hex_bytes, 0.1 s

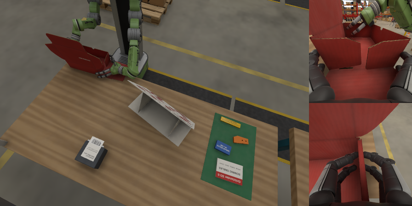R -589 868 788, -29 61 -74, -93 -1 36, 6, tips 18 -10 144, 18 12 144, -18 12 144, -18 -18 144. L -348 885 755, -91 18 38, 38 1 92, 126, tips 19 95 132, 18 -95 133, -18 -96 133, -18 97 132. Base. Camera 1716, 4 89 45, 100 -4 0

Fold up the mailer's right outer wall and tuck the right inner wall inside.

7FC7FD7FB800800800FFF80080080080080D8048008008008007F380B800800800800800800000800800800800800800800800800800800800800800800
